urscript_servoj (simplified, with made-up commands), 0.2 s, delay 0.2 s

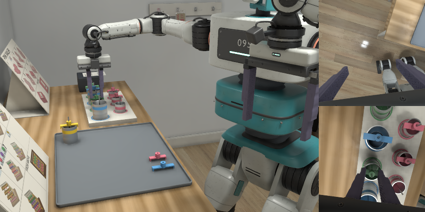R joints 85 104 -88 93 -89 87 -76, 287 -622 885, 0 0 -100, -91 41 0, 32. L joints 111 58 -82 117 -68 107 -117, 362 247 1056, 0 0 -100, 0 -100 0, 128. Torso joints 328. Base. Camera 991 607 1351, -61 -71 -35, -76 65 -1
right: servoj([1.4910, 1.8100, -1.5378, 1.6233, -1.5545, 1.5265, -1.3335])
right: rq_move(192)
left: servoj([1.9403, 1.0104, -1.4380, 2.0447, -1.1788, 1.8672, -2.0348])
left: rq_move(0)
set_torso([0.328])
set_base([0.000, 0.000, 0.0000])

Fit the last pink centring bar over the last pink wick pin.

right: servoj([1.5084, 1.8090, -1.4491, 1.6384, -1.5523, 1.6314, -1.3157])
